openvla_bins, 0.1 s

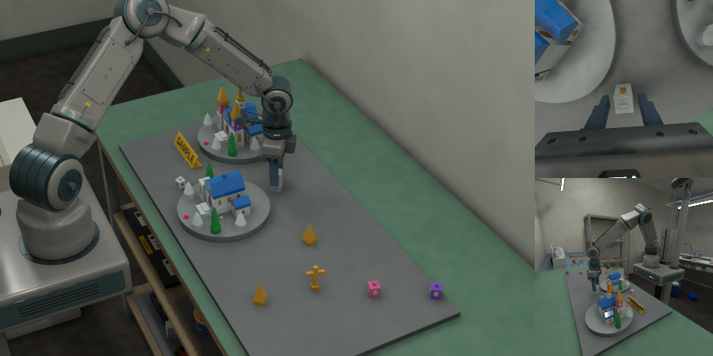R 22 -9 1941, 0 79 61, 21 -60 78, 44. Base. Camera 2052, 0 -79 -61

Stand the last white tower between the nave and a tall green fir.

128 128 128 128 128 128 102 128 128 128
